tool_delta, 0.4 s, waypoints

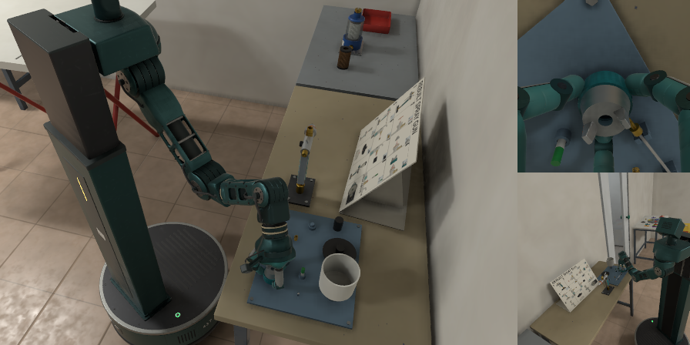R 54 906 548, 0 100 0, -20 0 98, 40, tips 0 -28 151, 26 15 152, -24 14 152. Base. Camera 1735, 1 70 71, 100 -2 0

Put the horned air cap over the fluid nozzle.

R498502428501499500485t500512496i484490492m515492493 B500500500
